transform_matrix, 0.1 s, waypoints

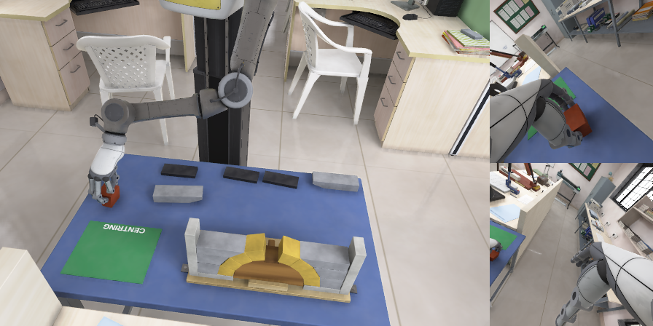R 488 -377 495, 0 0 -100, 100 0 0, 104, tips 9 -10 133, 25 112 135, 7 113 135, -11 113 131. L 626 -17 48, 0 0 -100, -99 -14 0, 47, tips 13 -19 134, 26 -83 135, 7 -82 135, -11 -44 71. Base. Camera 1141 606 799, -70 -27 -66, -39 92 4
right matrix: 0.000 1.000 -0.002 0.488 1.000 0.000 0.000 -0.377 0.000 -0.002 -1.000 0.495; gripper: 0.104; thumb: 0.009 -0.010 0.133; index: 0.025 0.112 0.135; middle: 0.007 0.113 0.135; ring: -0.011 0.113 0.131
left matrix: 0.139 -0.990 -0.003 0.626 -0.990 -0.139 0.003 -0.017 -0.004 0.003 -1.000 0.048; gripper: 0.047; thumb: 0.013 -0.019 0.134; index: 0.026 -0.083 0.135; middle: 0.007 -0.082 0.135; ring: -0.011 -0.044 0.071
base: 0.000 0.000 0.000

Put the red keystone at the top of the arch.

right matrix: 0.000 1.000 -0.001 0.489 1.000 0.000 -0.001 -0.376 -0.001 -0.001 -1.000 0.495
left matrix: 0.138 -0.990 -0.001 0.626 -0.990 -0.138 -0.005 -0.017 0.005 0.001 -1.000 0.040; gripper: 0.031; thumb: 0.014 -0.022 0.134; index: 0.025 -0.080 0.135; middle: 0.007 -0.079 0.135
